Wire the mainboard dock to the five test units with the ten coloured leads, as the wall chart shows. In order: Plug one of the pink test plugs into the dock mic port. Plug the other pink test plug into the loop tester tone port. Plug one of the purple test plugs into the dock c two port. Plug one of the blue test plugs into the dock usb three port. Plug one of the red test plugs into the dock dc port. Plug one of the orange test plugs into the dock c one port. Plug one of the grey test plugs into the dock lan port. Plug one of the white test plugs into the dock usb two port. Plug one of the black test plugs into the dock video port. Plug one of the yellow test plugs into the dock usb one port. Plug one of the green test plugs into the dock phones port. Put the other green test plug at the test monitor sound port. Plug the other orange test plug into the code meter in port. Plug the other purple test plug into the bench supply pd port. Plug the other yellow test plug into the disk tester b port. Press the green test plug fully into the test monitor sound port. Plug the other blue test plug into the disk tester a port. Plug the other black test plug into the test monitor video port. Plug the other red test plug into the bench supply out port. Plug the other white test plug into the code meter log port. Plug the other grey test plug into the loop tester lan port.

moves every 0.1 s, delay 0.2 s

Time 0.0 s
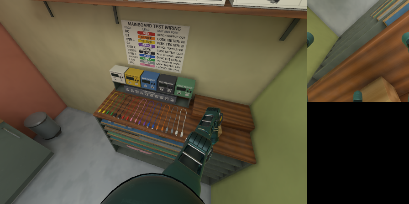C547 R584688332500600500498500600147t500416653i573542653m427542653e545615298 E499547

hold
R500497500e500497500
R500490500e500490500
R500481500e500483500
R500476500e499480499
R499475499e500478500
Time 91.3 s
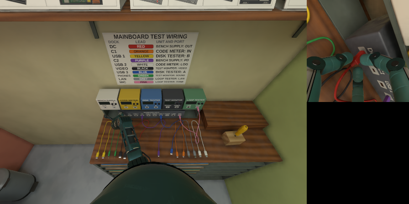C550 R446693371496568573584463539016t500482652i511506650m484509652e489642276 E500550

R501483487501496499500i503502501m498501500
R505484488504487494500
R509491493507478490500
R513495494509472487500
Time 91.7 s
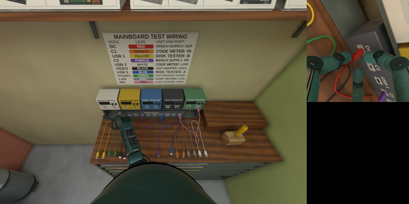C550 R446689368494568573582462542024t500479652i517510652m482510652e490643273 E500550

R516496492509469487500
R520497488509467487500
R523497484509467488500
R527497483510467488500
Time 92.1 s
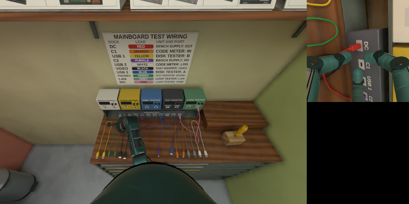C550 R451686365475561575552443564025t500479652i518510652m482510653e494645270 E500550

R530497484510467488500
R531498484509466488500
R532499483508466488500
R535499482507466488500
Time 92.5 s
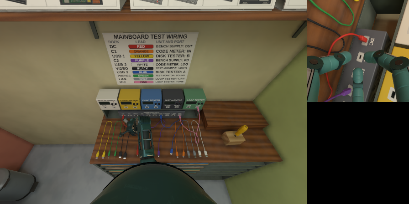C550 R460685359453557567515430570025t500479652i518510652m482510653e500646268 E500550

R539499482507466488500
R545498485507466488500
R550499489507466488500
R556499494506466487500
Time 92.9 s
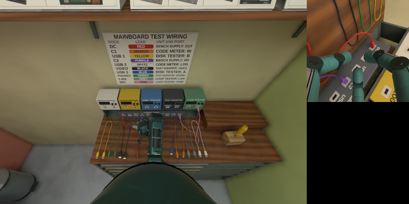C550 R474685351435560546471424558025t500479652i518510652m482510653e505646269 E500550

R559499497504466486500
R561498498500467484500
R560498495495468483500
R559498491490469483500
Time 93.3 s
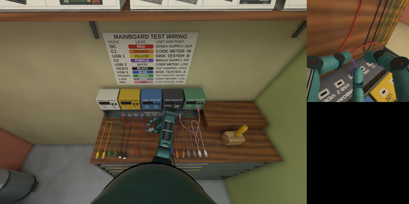C550 R495684346430569519437428529025t500479652i518510652m482510653e511642277 E500550

R558498488487470483500
R559498485484471483500
R557499482482471484500
R550501476480471485500
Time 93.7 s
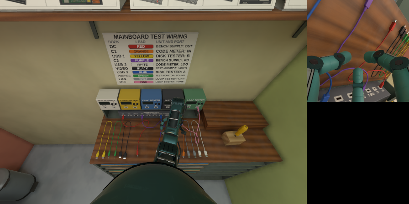C550 R523684341449583477415448500025t500479652i518510652m482510653e518634290 E500550

R540505470479472487500
R528508465478475490500
R518510463478478493500
R509510468480483495500
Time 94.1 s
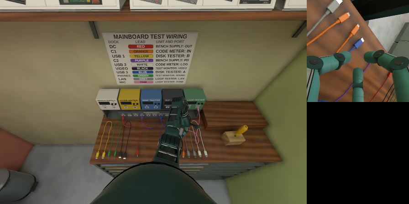C550 R541685331477579444410460481025t500479652i518510652m482510653e520629296 E500550

R503509476484487497500
R501506487491493498500
hold
hold
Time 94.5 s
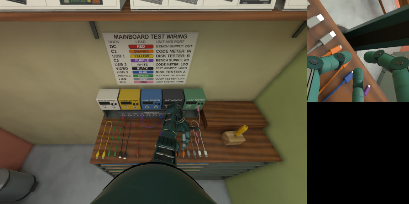C550 R547688316500559420414459469025t500479652i518510652m482510653e517631295 E500550

hold
R500502500
R499508500e500509500
R499515500e500516500
R500517500e500520500
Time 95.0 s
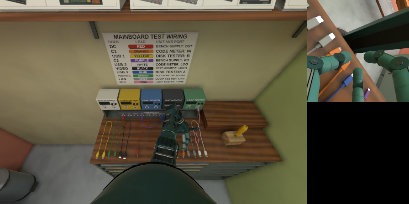C550 R547689316502559419414460469025t500479652i518510652m482510653e516631295 E500550

R501512501e500513500
R500505500
R500500500
hold
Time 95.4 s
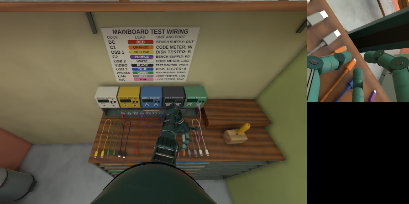C550 R547688316501559419414460469025t500479652i518510652m482510653e516631295 E500550

hold
R495503500
R490505499
R487507498
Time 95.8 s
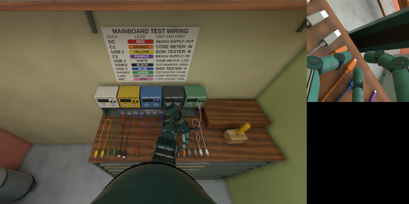C550 R547688316501559419414460469025t500479652i518510652m482510653e516631295 E500550

R488508499
R490510499
R492510499
R495509500
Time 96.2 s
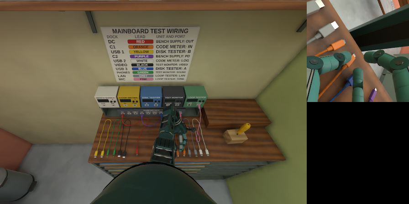C550 R543691315502559419414460469025t500479652i518510652m482510653e514632294 E500550

R498506500
R496503499
R492502498
R489501497
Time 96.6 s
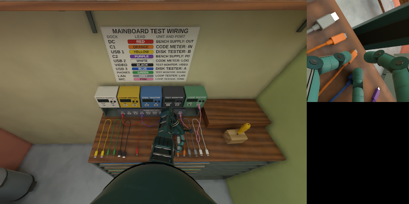C550 R541694315502559419414460469025t500479652i518510652m482510652e513631295 E500550

R487501496m498501501
R486501496m497502501
R487501496
R491500497
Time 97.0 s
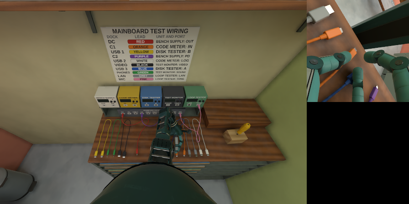C550 R537695314502559419414460469023t500479652i518510652m484509652e511633293 E500550

R496499498t500500501m496502502
R502494500m496502502
R507489501m496502502
R507490501m499500500
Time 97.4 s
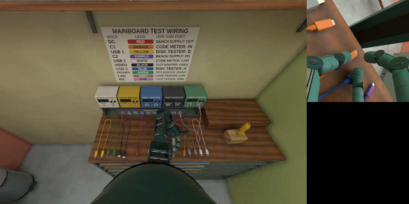C550 R533695313502559419414460469023t500479652i518510652m483510652e510634291 E500550

Rm501499499
hold
hold
R500503498
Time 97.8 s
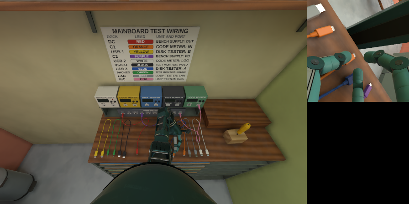C550 R535691314501559419414460469026t500479653i518510652m481511653e510635291 E500550

R501505496
R502507494
R503507495
R505506497
